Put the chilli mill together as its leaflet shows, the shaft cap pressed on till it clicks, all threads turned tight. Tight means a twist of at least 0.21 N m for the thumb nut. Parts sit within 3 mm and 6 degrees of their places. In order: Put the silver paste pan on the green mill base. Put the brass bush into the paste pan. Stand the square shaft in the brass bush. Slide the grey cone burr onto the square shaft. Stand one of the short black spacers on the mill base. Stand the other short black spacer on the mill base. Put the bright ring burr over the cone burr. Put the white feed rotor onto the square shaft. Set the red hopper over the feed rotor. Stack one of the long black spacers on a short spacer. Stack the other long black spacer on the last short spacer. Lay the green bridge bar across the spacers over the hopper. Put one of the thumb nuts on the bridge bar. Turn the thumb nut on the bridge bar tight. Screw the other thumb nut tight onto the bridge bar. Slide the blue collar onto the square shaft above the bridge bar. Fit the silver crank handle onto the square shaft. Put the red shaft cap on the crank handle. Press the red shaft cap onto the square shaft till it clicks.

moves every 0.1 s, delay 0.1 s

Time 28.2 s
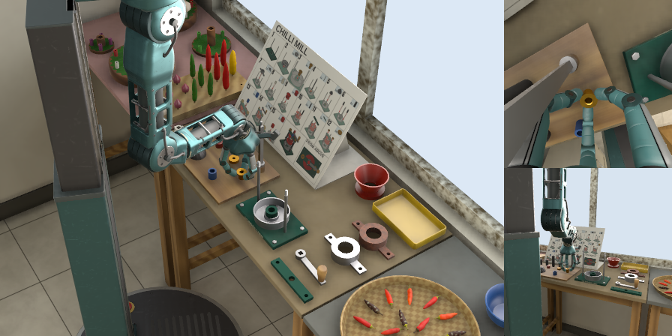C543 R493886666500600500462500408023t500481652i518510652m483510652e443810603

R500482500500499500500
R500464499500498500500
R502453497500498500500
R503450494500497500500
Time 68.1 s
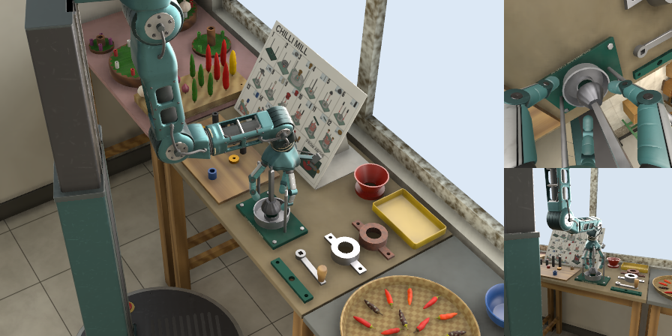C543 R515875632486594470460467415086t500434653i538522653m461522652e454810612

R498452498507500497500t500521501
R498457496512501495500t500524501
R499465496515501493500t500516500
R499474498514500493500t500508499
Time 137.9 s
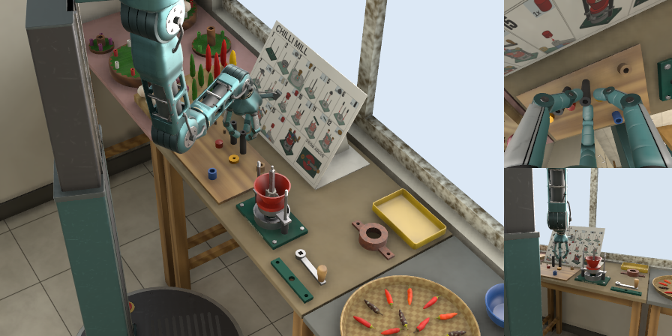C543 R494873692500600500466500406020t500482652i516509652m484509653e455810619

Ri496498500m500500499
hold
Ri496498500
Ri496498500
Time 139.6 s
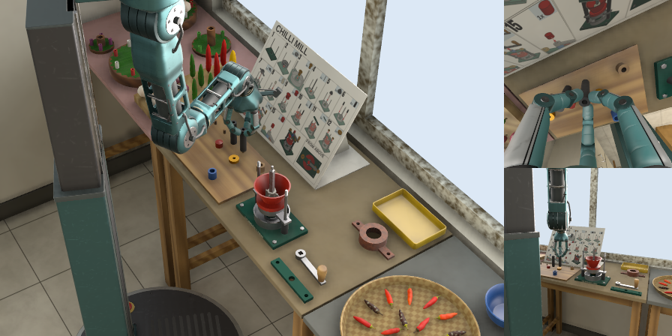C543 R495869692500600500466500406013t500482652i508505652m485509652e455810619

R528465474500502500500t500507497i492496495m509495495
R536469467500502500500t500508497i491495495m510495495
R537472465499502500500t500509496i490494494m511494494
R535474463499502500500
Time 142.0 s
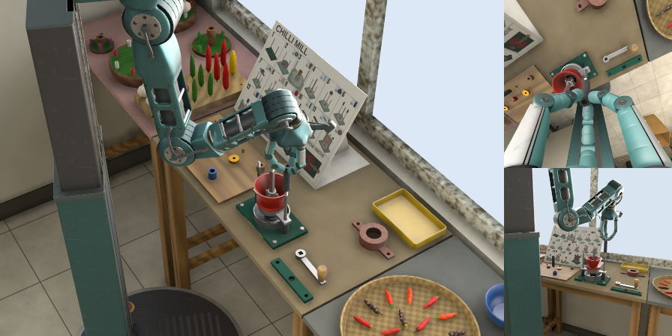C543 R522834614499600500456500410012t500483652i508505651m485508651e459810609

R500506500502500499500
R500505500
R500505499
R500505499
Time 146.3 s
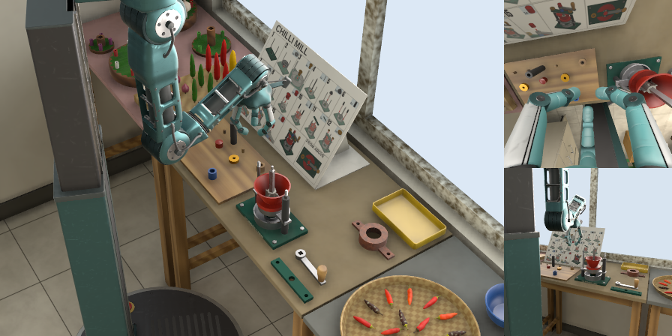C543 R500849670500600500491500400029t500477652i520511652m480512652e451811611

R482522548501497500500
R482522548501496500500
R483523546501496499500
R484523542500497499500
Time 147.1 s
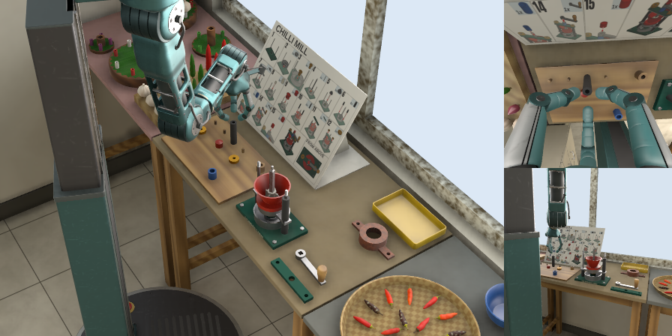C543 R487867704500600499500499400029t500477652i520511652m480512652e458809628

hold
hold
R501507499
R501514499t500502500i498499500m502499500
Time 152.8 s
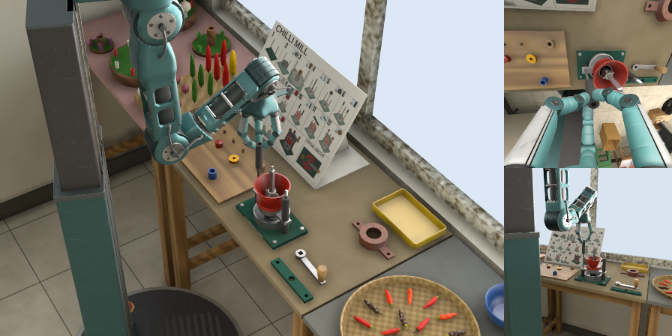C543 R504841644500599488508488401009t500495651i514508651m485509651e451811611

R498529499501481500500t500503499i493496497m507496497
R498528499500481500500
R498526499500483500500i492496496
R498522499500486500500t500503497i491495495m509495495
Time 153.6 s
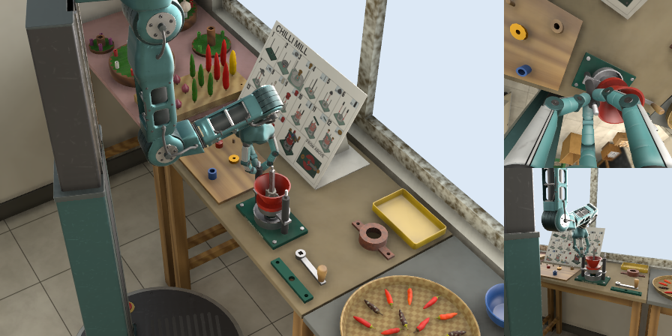C543 R503861644505599490548489413009t500496650i514508652m485509652e448811609

Rt500499500i501501500m499501500
Rt500498500i502501500m498501500
Rt500497500i502501500m498501500
Rt500492500i505503500m495503500
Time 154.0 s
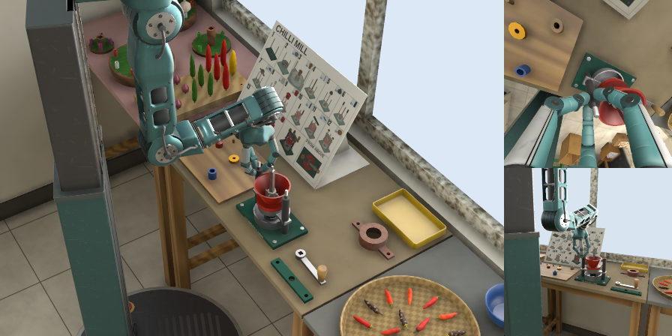C543 R503862644505599490548489413013t500494651i516509652m483510652e448811609

Rt500487501i506503500m495503500
Rt500488501i504502500m497502500
Ri500500501m500500501
Ri498499500m502499500
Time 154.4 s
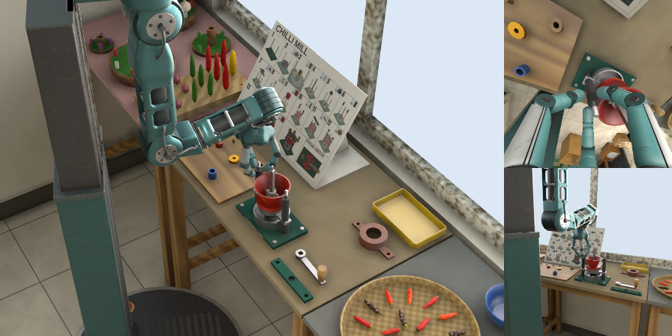C543 R503862644505599490548489413028t500482652i521512652m479512652e448811609

Ri497498500m503498500
Rt500499500
hold
hold
R500493500
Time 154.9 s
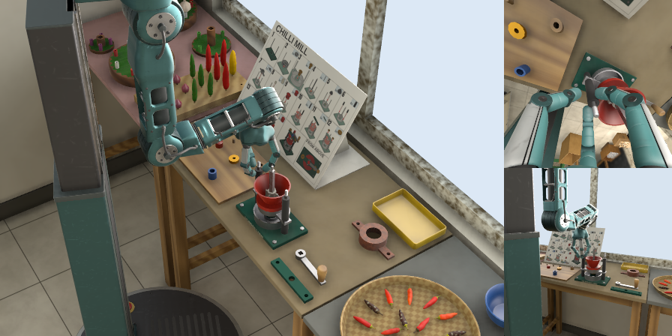C543 R503862644505599490548489413026t500479652i519511652m482511652e448811609

R500487500
R501489500
hold
hold
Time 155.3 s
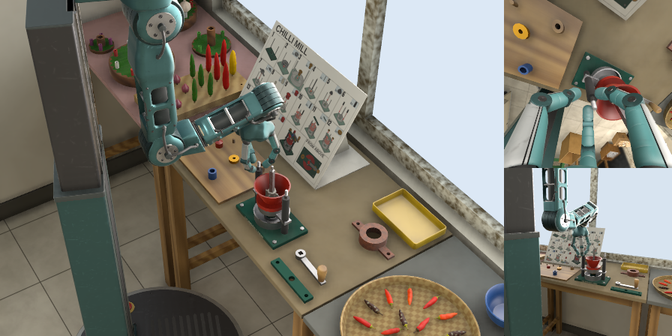C543 R503858644505599490548489413026t500479652i519511652m482511652e448811610

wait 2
Rm499500501
Rt500491503i508505503m492505503
Rt500471506i525515506m475515506
Rt500452504i543525503m457525503
Rt500451498i546526497m454527497
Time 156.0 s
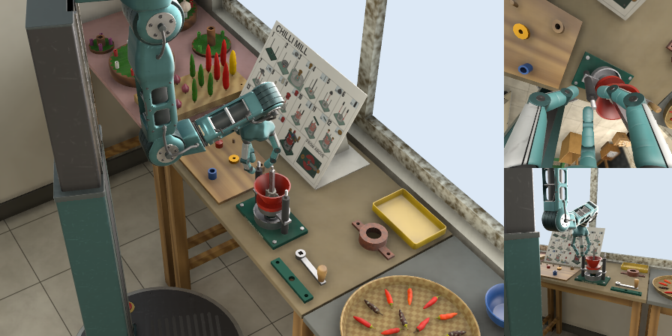C543 R503858644505599490548489413059t500461657i533519657m468519657e448811610

Rt500466494i533519494m467519494
Rt500481495
hold
hold
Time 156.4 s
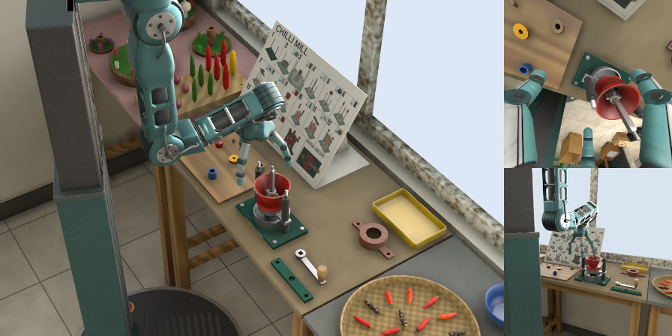C543 R503858644505599490548489413146t500419653i571541653m429541653e448811610

hold
hold
R500495500501508500500
R500490498501516500500
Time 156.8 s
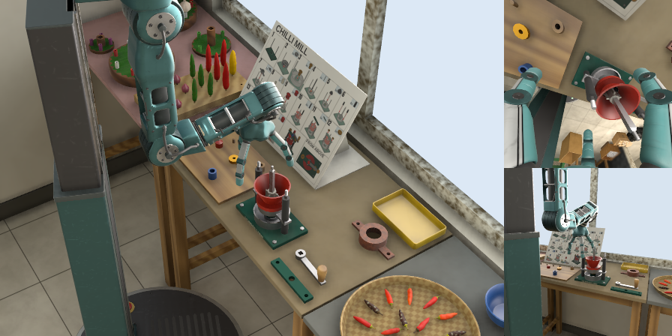C543 R503858644505599490548489413148t500415652i573542652m427542652e448811610

R501487496501519499500
R502488495502519499500
R503489492502520500500
R503490490501520500500t500503500i497498500m503499500
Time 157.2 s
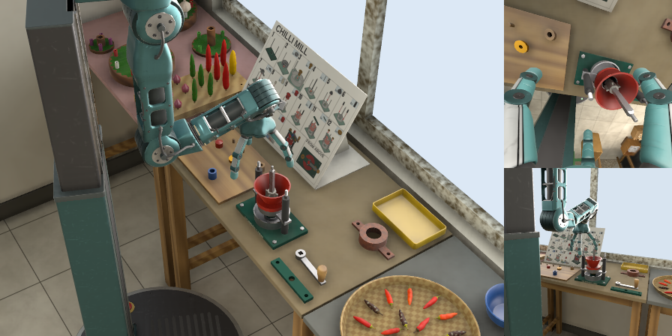C543 R504853642504600491524490403148t500415652i573542652m427542652e446811609

R504491487501519499500t500509500i492496500m507496500
R504491485501519499500t500512500i489494500m510494500
R505492482502519500500t500511500i490494500m510494500
R506494479502518500500t500508500i490494500m510494500
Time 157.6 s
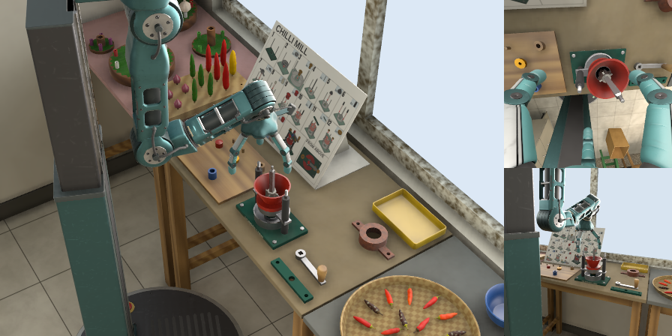C543 R505849637502600492496493400135t500423653i565538653m434538653e442810608

R507495475501518499500t500506500i490494500m510494500
R508496472500518499500t500505500i490494500m510494500
R509498468501518500500t500506500i490494500m510494500
R510499465501518500500t500507500i490494500m510494500
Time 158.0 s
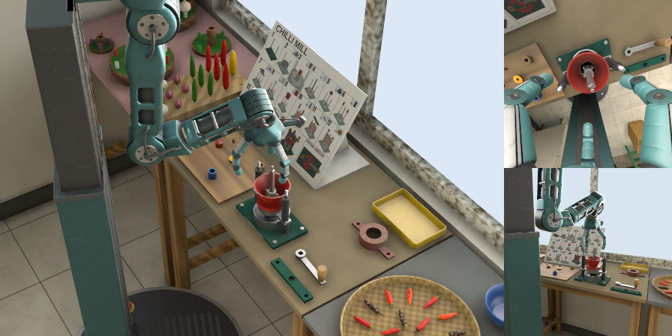C543 R508847627501600495469495405110t500433653i553531652m446531653e440810610

R511500461501517499500t500508500i490494500m510494500
R512502458500517499500t500509500i490494498m510494499
R512506456500516500500t500509499i490494493m510494494
R513509455500516500500t500509500i490494490m510494490
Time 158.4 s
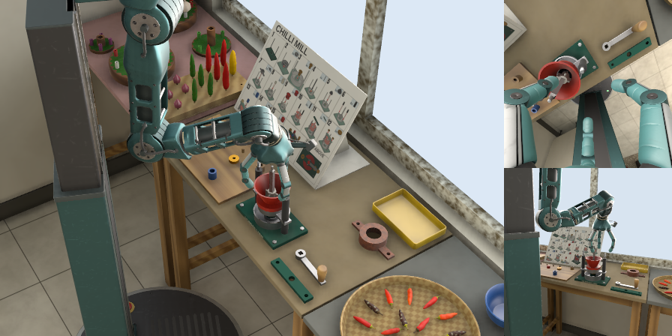C543 R512847611500600497446498416086t500442653i541524652m458524652e442810612

R512514457501515500500t500509500i490494487m511494486
R512518460500514499500t500512495i496498493m504498493
R511523463500513499500t500512491i497498494m503498493
R509527467500511500500t500511488
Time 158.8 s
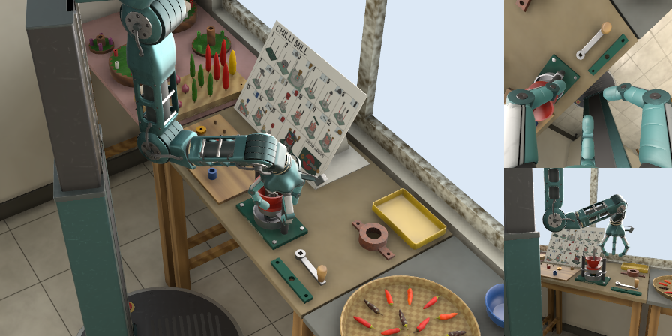C543 R517853593500600499429499430059t500454652i529517639m471517640e448811611

R507531472500509500500t500509491i499499499m501499499
R506534478500508500500t500505500i496498498m504497498
R505535484500506499500t500497503i500500499m500500499
R503535488499504499500t500500498m500500499
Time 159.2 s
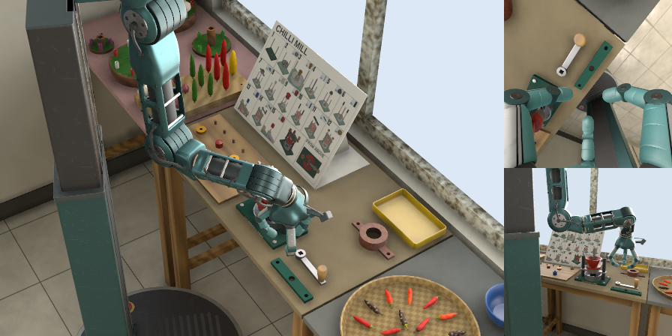C543 R521865581499600500419499441048t500467641i528516637m472516637e453811608

R502534491499503499500t500502493
R502532493500503500500t500503494
R501529496
R501525498
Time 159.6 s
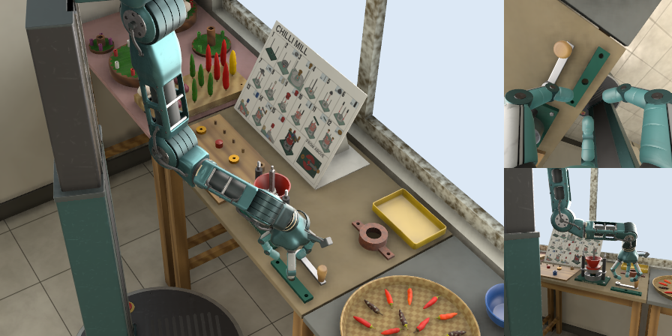C543 R522880576500600500416500446048t500468637i528516636m472516636e456810606

R501520499
R500516499
R500509500
hold
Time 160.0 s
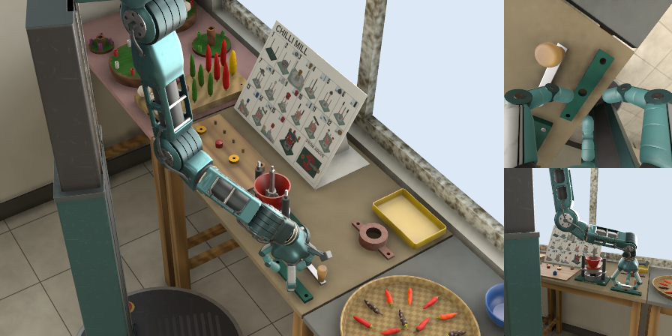C543 R522889576499600500416500446048t500468637i528516636m472516636e458810604

hold
hold
R500507500
R500513500t500502499i498499500m502499500
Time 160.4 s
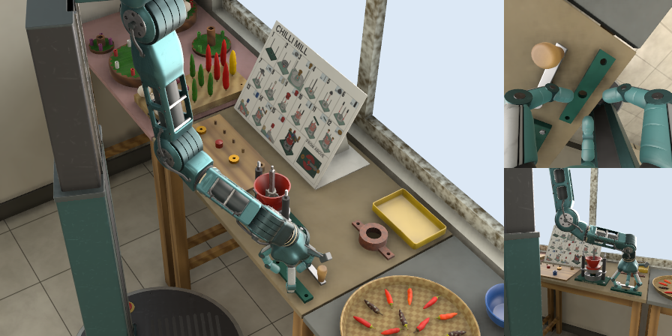C543 R522890576500600500416500446048t500468637i528516636m472516636e458810604

R501513500t500504499i496497500m504498500
R501509500t500504500
R500505501i496498500m504498500
Rt500502500i496498500m504498500
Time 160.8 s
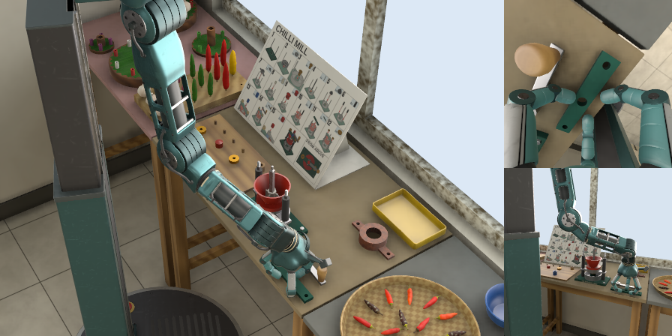C543 R522895576500600500416500446040t500471636i524514636m476514636e460810603

R499500500499500500500t500499500i496498500m504498500
Rt500499500i496498500m504498500
R500500500i496498500m504498500
Ri496498500m504498500
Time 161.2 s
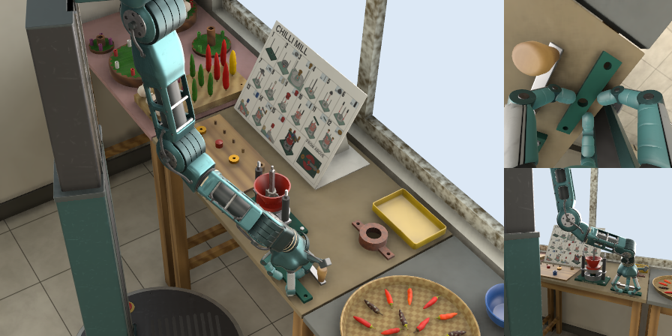C543 R522895576500600499416499446033t500471636i520512636m480511636e460810603

Ri496498500m504498500
Ri496498500m504498500
Rt500501500i496498500m504498500
Rt500497501i496497500m504498500
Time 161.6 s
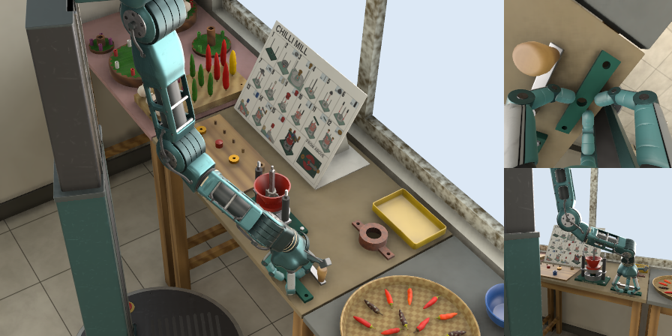C543 R522895576500600499416499446029t500470637i517510637m484509637e460810603

Ri495497500m502499500
Rm500500499
Ri495497500m499501500
Ri495497499
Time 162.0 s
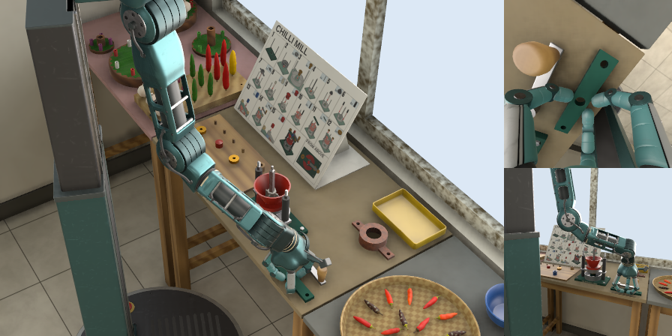C543 R522895576500600499416499446027t500467638i513507637m485509636e460810603

Ri497499499
Rt500504499i497498497m504498498
Rt500507497i494496494m508495495
Rt500510496i491494492m511494493
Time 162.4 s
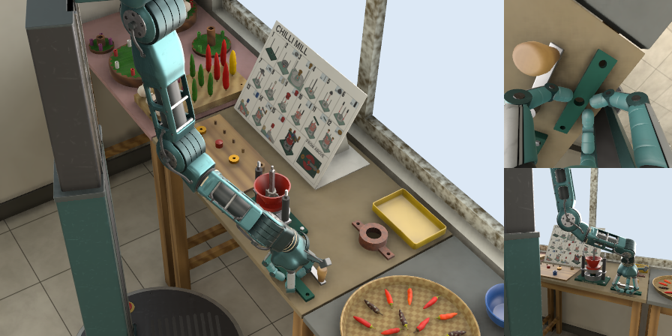C543 R522895576500600499416499446024t500467638i511506637m486508636e460810603

hold
Rt500509495m506497496
Ri492495494
Rm504497497
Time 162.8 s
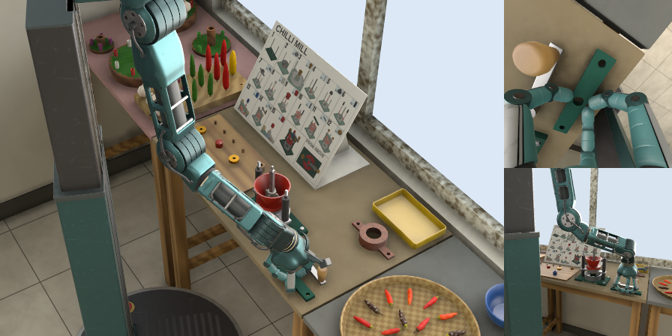C543 R522895576500600499416499446019t500467637i509505635m491505633e460810603

R500497500
R500482500
R500464501i494495495m503497498
R499451503i494495495m503497498
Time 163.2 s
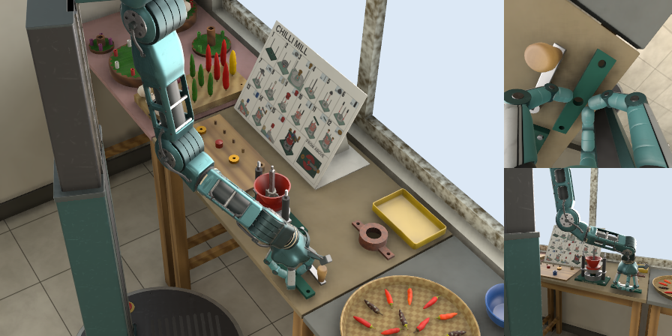C543 R522890576500600499416499446019t500467637i509505636m491505633e459810604

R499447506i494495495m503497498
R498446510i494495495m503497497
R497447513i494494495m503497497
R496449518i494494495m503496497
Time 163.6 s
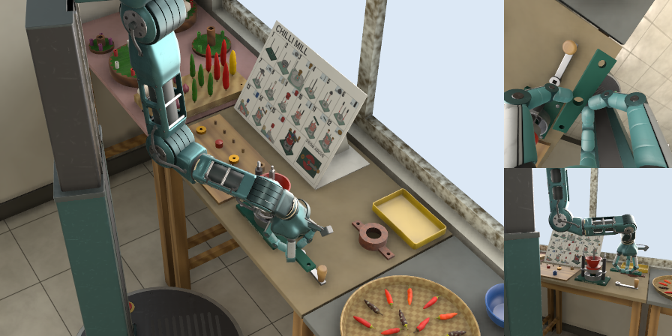C543 R522868579500600499416499446019t500467637i509505636m491505634e453811608

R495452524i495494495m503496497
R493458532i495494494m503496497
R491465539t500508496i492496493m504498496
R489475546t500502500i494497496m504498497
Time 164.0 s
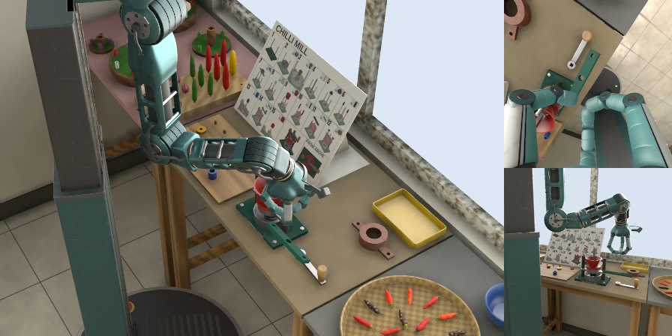C543 R519849590500600499416499446010t500476633i505503633m492505633e449811611

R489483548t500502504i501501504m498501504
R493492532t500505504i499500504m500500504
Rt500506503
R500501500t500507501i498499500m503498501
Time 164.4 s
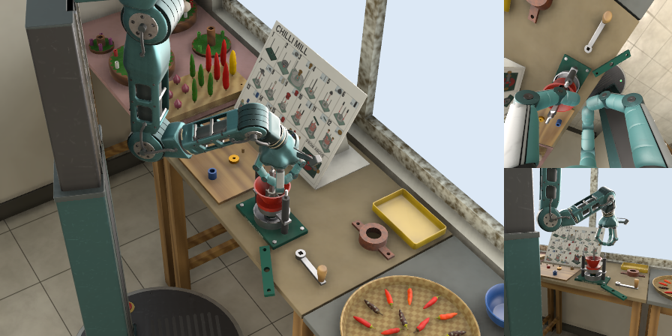C543 R515843606500600499416499446009t500479636i506503637m491505636e442810612

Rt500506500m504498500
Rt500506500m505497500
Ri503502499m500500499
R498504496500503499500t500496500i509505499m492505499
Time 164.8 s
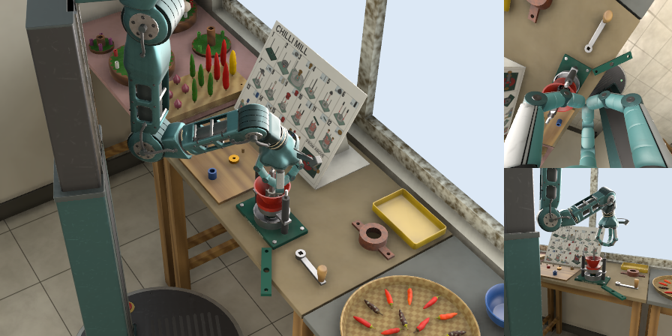C543 R515843606499600499416499446002t500487637i506504638m493504638e442810613

R495510488501507497500t500489500i513508499m487508499
R492516481501511496500t500484500i516509500m483510500
R491520476501513495500t500483502i517510503m483510503
R490523475501514495500t500485507i517510510m483510510
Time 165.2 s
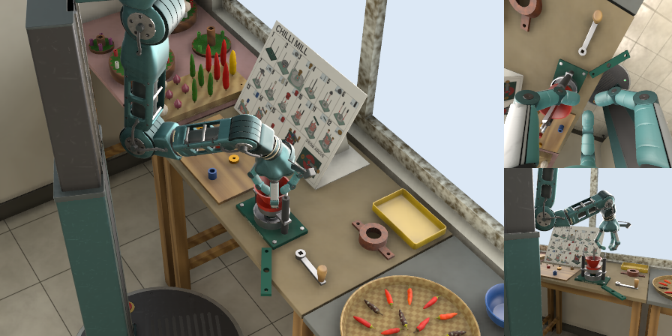C543 R513848600504600501410503456031t500475637i520511637m480512636e437810615

R490523475501515495500t500483515i516509515m486508514
R491525478501514495500t500486513i513508512m487507512
R493528481501513495500
R494530484501512496500m496502503
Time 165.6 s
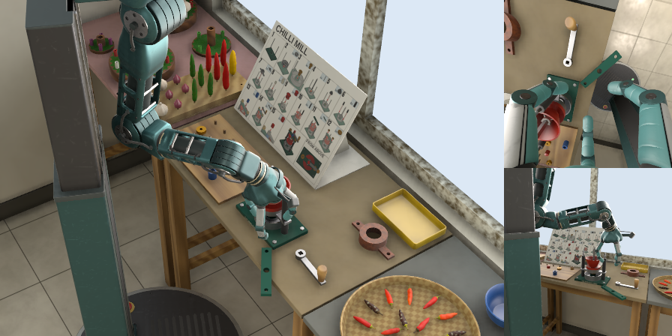C543 R509860589512599502403512478075t500454652i540523652m460523651e432808624

R495531487501512496500
R496532491500511496500t500499500
R497532494500509497500
R498528496500507497500
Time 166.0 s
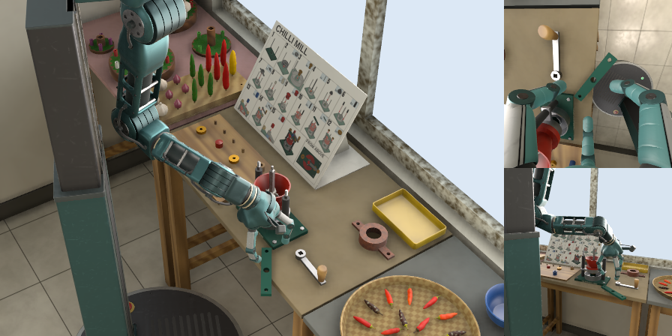C543 R508873585517598501402517494078t500453653i541523652m459524653e432807627

R499523497500505498500
R499518499500504499500
R500514499500503499500
R500512500500503499500
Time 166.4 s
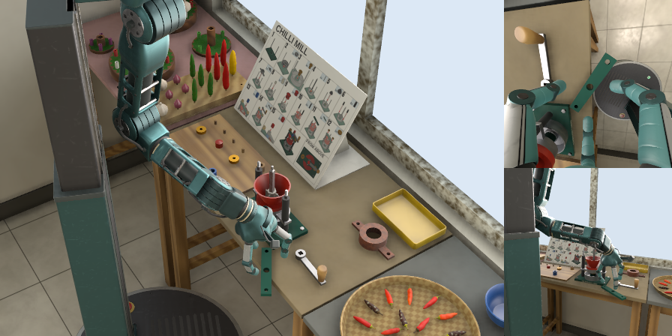C543 R507881584519598500402519500078t500453653i541523652m459524653e432807626

R499509500500502499500
R499505500
hold
hold
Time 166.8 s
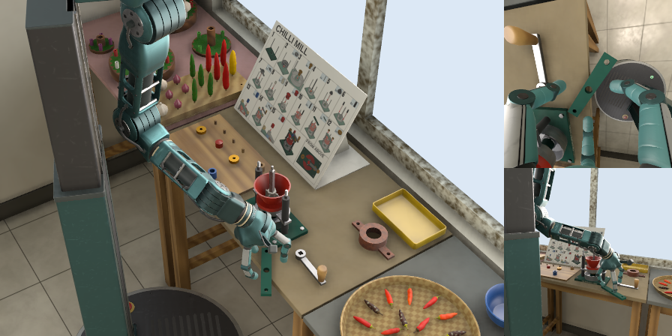C543 R507884584521598500402521502078t500453653i541523652m459524653e432807626

R501506500502500500500
R501513499504500500500
R501515499504500500500
R500513499
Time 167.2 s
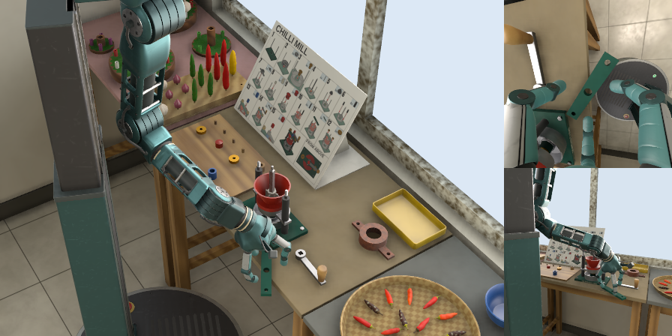C543 R507887584521598503402520503078t500453653i541523652m459524653e434808625

R500510500
R500507500
R501503501
R502501500
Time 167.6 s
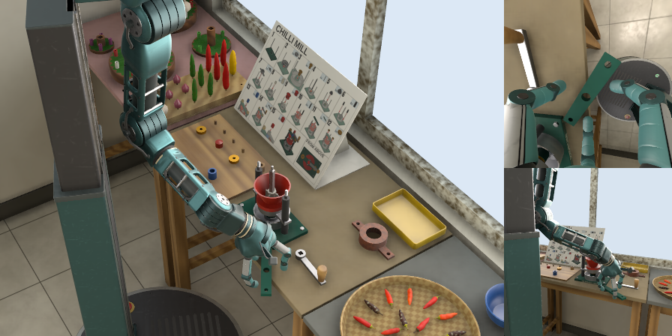C543 R507891584521598504402520503078t500453653i541523652m459524652e436809624

R504501500
R505501500
R506501500500498500500
R506501499499496500500
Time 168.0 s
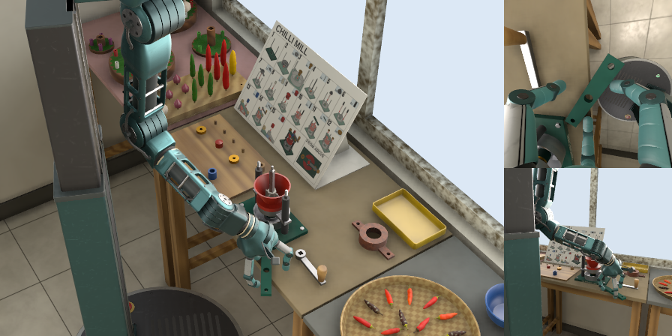C543 R509891584520598504402520502078t500453653i541523652m459524652e437809623

R506501499499494499500
R507501498499492499500
R509501498499490499500
R510501498498488500500m502499500
